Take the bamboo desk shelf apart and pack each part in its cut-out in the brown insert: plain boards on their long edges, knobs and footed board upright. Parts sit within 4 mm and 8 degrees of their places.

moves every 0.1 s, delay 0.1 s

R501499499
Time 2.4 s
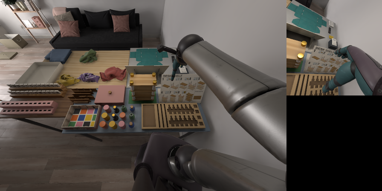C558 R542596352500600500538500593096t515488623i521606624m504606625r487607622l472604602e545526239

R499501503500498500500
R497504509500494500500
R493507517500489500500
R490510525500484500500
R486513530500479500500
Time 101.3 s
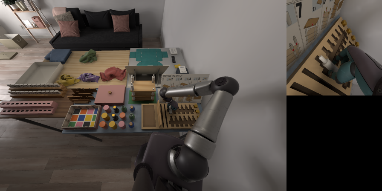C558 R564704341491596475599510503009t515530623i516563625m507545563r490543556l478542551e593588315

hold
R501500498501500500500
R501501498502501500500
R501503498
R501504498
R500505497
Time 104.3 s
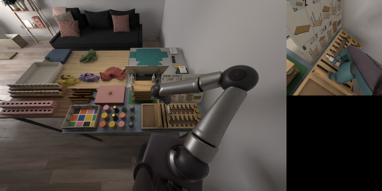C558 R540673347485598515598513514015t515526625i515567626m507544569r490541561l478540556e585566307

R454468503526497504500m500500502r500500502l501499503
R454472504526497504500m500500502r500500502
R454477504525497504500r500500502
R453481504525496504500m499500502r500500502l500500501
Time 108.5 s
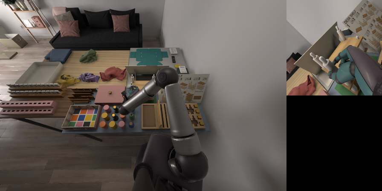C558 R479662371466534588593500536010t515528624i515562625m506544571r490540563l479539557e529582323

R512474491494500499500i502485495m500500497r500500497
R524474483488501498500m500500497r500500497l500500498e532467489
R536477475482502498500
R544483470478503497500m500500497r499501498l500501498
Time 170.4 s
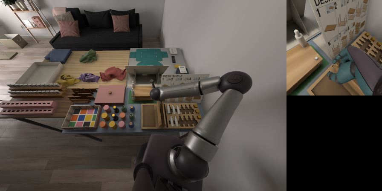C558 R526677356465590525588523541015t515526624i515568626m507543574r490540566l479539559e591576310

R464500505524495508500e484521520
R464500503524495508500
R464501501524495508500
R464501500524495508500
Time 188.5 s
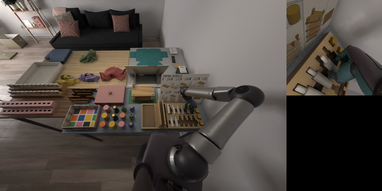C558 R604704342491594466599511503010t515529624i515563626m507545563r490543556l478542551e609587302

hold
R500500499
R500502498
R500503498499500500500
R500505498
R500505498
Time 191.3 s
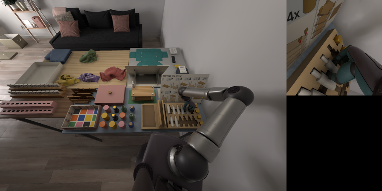C558 R604710341491591458599510502016t515525624i515568626m507545563r490543556l478542551e607593306

R488472510505497502500t501499500
R473466515510495505500t501500500i500501500m500499502r500499502l500499501
R459467518515492508500t500501500m500499506r500498504l500498504
R449471520518490510500t499501500m500498507r500499503l501497504e498475488
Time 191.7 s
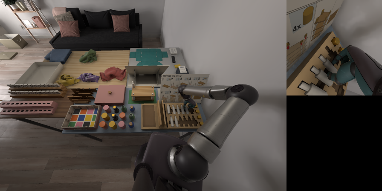C558 R601703344491592462599512505016t516525624i515568626m507545563r490543556l478542551e607588304

R444476520519489510500m499499507r500499506l501498505e499479489
R442480520520488511500i500499499m499500505
R441482520520488511500
R440484519521488511500i500499500m500500502r500500502l500500502
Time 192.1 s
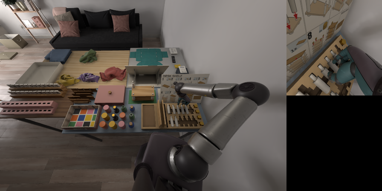C558 R584695352484597480596520519015t515526624i515569626m506543572r490541562l479539556e606580301

R440485519521488511500m500500502r500500502
R440486519521488511500r500500502l500500502e496497502
R441487519520488511500m500501501e497501504
R441487519520488512500e497505506
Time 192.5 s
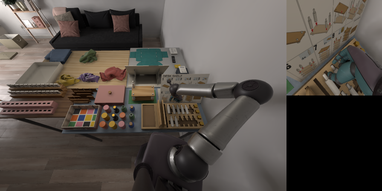C558 R565690359474597499590524537015t515526624i515568626m506543574r490541565l478539558e604577301

R441487519521488512500r500499501e497508508
R441487519521489512500e497512511
R441487519521489511500e497518514
R441487519521488511500e497524516
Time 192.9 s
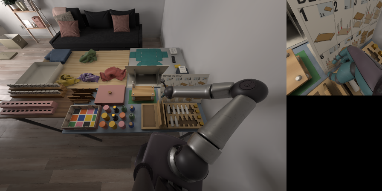C558 R546686366461591516581525554015t515526624i515568626m506544574r490540566l478539559e603579303

R441488519521488511500e499530517
R441487520521488511500e499535518
R441488520521488511500
R440488521521488512500
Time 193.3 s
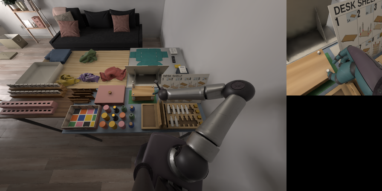C558 R526682373448580529570520569015t515526624i515568626m506544574r490540566l478539559e602587308

R439490522521489512500
R438491523521489511500e485552523
R438494524520489511500e482554522
R439496524519490510500e478554521
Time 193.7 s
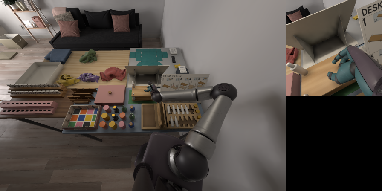C558 R506678381435565538558511581015t515526624i515568626m506544574r490540566l478539559e599601315

R447501521515492508500e475546519
R457505518511495505500
R472506512506497503500
hold
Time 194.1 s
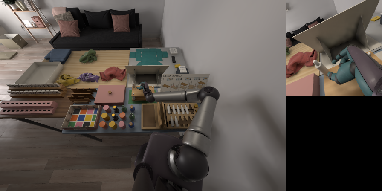C558 R488677388425552541549502587015t515526624i515568626m506544574r490540566l478539559e591615322

hold
hold
hold
R494503502t500495500i500505500
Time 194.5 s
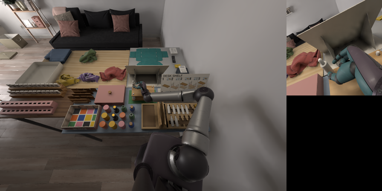C558 R484678390424550542548500588015t515526624i515568626m506544574r490540566l478539559e588618323

R489507506
R485509507
R486509507t500498500
R491506504
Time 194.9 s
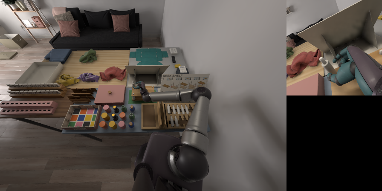C558 R481680391424550541548500588022t515521624i515572626m506544574r490540566l478539559e585619325

R495503502
hold
hold
hold
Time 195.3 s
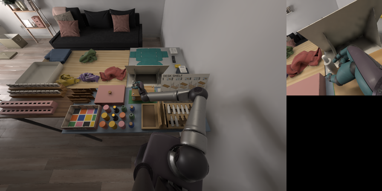C558 R479682393424550542548500588023t515521624i515573626m506544574r490540566l478539559e583621326

Rt500505500i500494500
hold
Rt500505500i500494500
Rt500504500i500493500
Rt500504500i500494500
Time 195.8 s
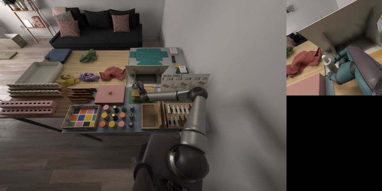C558 R479682393424550542548500588015t515525624i516567626m506544574r490540566l478539559e583621326

Rt500504500i500493500
Rt500501500i500497499
Rt500506498i501492497m500500499r500500499
Rt501511497i502487496m500500497r500500497l501501498
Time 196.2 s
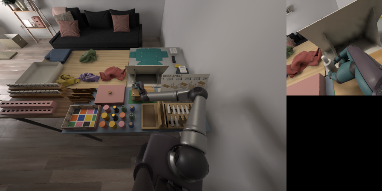C558 R479681393424550542548500588011t515527625i515563626m506544574r490540566l478539559e583621326

Rt501515496i502485495
R500498498m500500497r500500497l501501497
R501494498t501516496m500500497r500500497
R501489498m500500497r500500497l500500498
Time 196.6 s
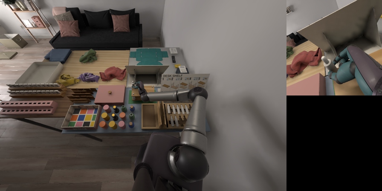C558 R479681393424550542548500588010t515528624i515561625m506544572r490540563l479540557e583621326

R502482498t502515496m500500497r500500497l500500498e503489499
R505477495499501499500e506482499
R516472487494503497500m500500497r500501497l500501498
R528471478490506494500
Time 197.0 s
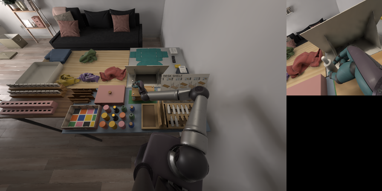C558 R479677392424550542548500588010t515528624i515561625m506544568r490540560l479540554e584618325

R539473469485508492500
R546477463483510491500m500500497r500501498l500501498e521440480
R550482460481510490500e520443476
R551486459480511489500e519447474
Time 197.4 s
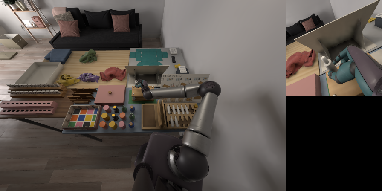C558 R490670385431561540555508583010t515528624i515561625m506544566r490541558l478541553e589602321

R552488459480511489500m500501498r499501499
R552490459479511489500
R552493459479511489500e516457469
R552496459479511489500e514464470
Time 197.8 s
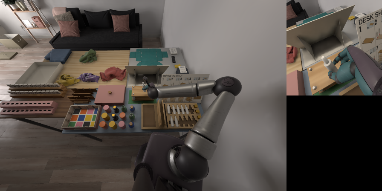C558 R507666372444576533566518573010t515528624i515561625m507545563r490542556l478542551e595585313

R552500459480511489500e514471471
R552503459480511489500e513476473
R552506459480511490500e513481475
R552509460479511490500e512485478
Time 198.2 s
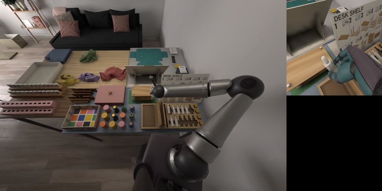C558 R521666361455586523576523561010t515528624i515561625m507545562r490542556l478542551e599575304

R552513460479511490500e512490481
R552516461479511489500e511494484
R552520461480511489500
R552523461480511489500
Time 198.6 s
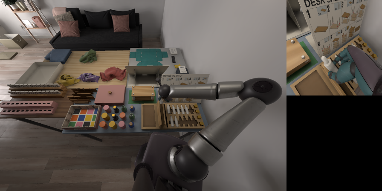C558 R538670348467594507585526546010t515528624i515561625m507545562r490542556l478542551e603571297

R552526461480511490500
R551528462480510490500
R550530462481510490500e511514500
R549532463481510490500
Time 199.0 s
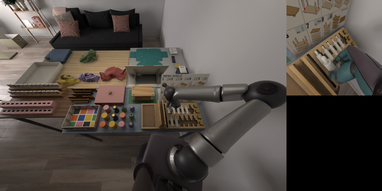C558 R558678334479597487593524528010t515528624i515561625m507545562r490542556l478542551e606571294

R548535464482510490500
R548537465482510490500
R544539467483509491500
R538539471485508492500
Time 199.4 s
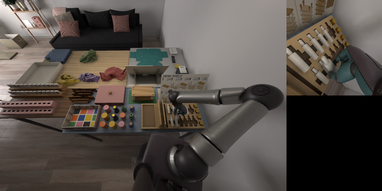C558 R573690322487594470598517513010t515528624i515561625m507545562r490542556l478542551e609578296

R528536479490506494500e506530511
R517530486494504496500e505526509
R509520493
hold
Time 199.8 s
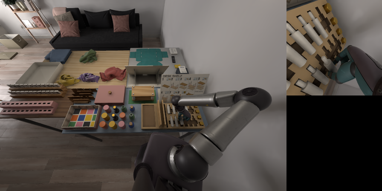C558 R584701315491590458599512503010t515528624i515561625m507545562r490542556l478542551e611587299

R501504498499500499500
hold
hold
hold
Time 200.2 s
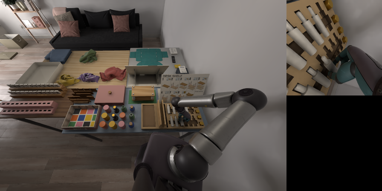C558 R585704314492590457599510502010t515528624i515561625m507545562r490542556l478542551e612589300

hold
R501501499501502500500
R502503498501503500500
R502504498
R501505498500502500500
